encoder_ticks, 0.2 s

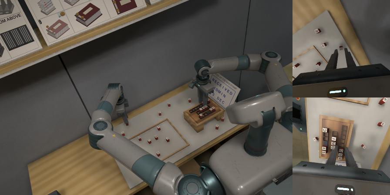R joints 87 39 -81 110 89 -97 -20, 569 -180 924, 1 0 -100, 100 2 1, 29. L joints 98 29 -108 67 -78 77 104, 764 246 887, 4 -2 -100, 93 -38 5, 28. Torso joints 644. Base. Camera -229 418 1968, 69 -23 -69, -46 -87 -17
3037,2492,1121,3304,3063,945,1822,29,3162,2376,818,2806,1156,2922,3226,28,644,0,0,2048

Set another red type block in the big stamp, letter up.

3037,2492,1121,3304,3063,945,1822,30,3162,2376,818,2806,1156,2922,3226,28,644,0,0,2048
